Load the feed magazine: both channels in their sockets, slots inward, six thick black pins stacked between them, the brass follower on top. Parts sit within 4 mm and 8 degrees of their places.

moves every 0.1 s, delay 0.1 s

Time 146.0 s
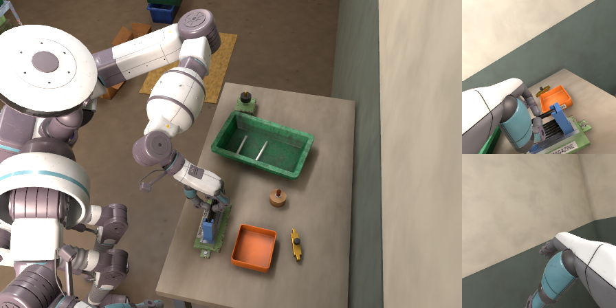C550 R471700310583553517540465415119t521486652i530630654m506630655e381788294 L488757410520597489404522518000t524454634i527430635m509444579e478696533

L500511500
L500506500
hold
hold
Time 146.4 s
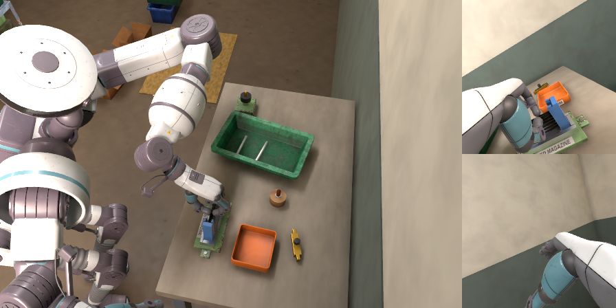C550 R471700310583553517540465415119t521486652i530630654m506630655e381788294 L488762410520597489404522518000t524454634i527430635m509444579e479700533

hold
Lt501497499i501504498
Lt500499499i500501499
Lt500501500i500499500
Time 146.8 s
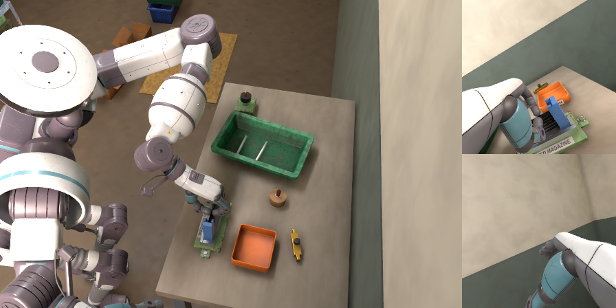C550 R471700310583553517540465415119t521486652i530630654m506630655e381788294 L488762410520597489404522518000t525454634i527430635m509444579e479700533

hold
Lt500502500i500499500
Li500498500
Lt500504500i499496500
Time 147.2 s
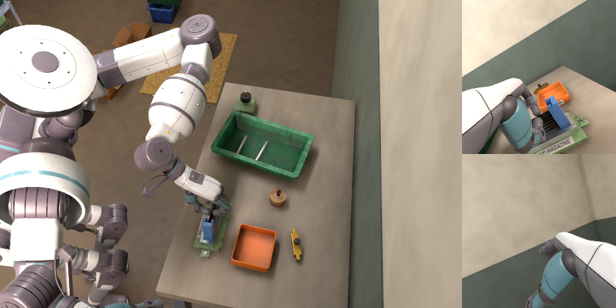C550 R471700310583553517540465415119t521486652i530630654m506630655e381788294 L488762410520597489404522518000t524456634i527429635m509444579e479700533

Li499495500m500501505
Lm500502509
Lm500502509
Lm500500507
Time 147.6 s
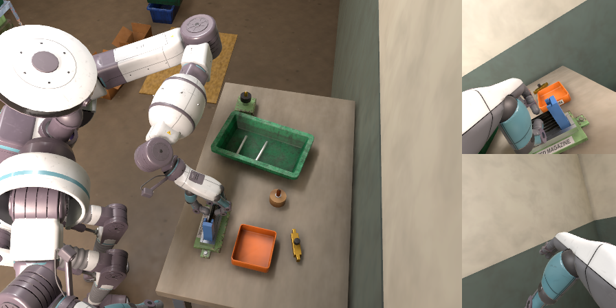C550 R471700310583553517540465415119t521486652i530630654m506630655e381788294 L488762410520597489404522518004t524459633i526424635m509446586e479700533

Lm500499505
L500499500
L500494500e498492500
L502487500
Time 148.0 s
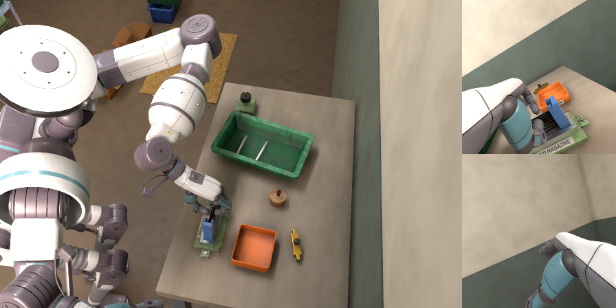C550 R471700310583553517540465415119t521486652i530630654m506630655e381788294 L488762410520597489404522518005t524459634i526424635m509446592e479700533

L507478498m500500501
L513472497
L518466496e495484502
L521465496e494481502
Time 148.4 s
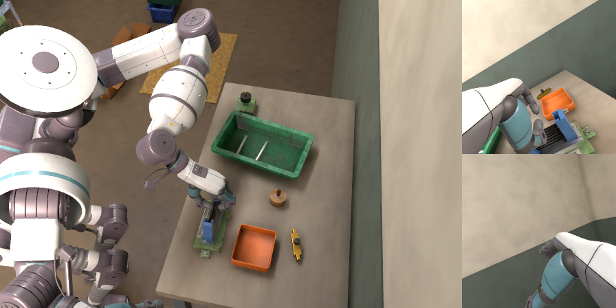C550 R471700310583553517540465415119t521486652i530630654m506630655e381788294 L492752409520597489404522518005t524459634i526424635m509445593e478695533

L518470496e495484501
L513478497e497491502
L507488498
hold
